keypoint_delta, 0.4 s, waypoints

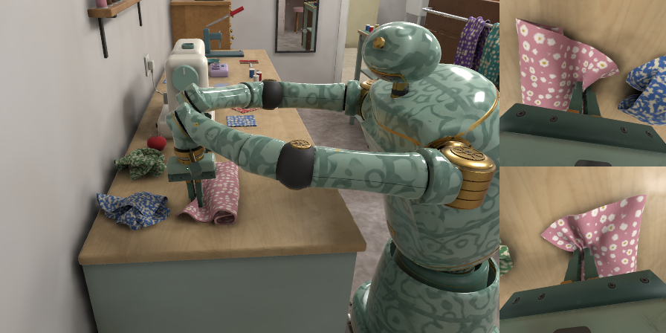R -129 536 1010, 8 100 0, 100 -8 5, 7. L -131 538 861, 7 100 0, -100 7 -4, 5. Base. Camera 686, 0 46 89, 100 0 0

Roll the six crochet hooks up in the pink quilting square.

R500506501503499500494500499 L499502500505499500496500500 B500501500
